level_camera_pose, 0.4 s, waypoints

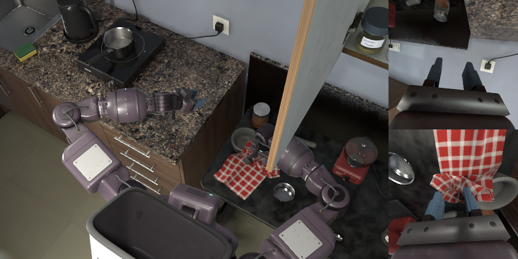R 213 1500 803, 0 100 0, -82 0 57, 42. L -48 1304 968, 73 50 46, -54 1 84, 45. Camera 2383, -4 85 53, 100 5 0
R553875451500600500418500557042 L488826492573550546446501584045

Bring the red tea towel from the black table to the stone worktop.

R528880443500600500418500557042 L488826492573550546446500584045
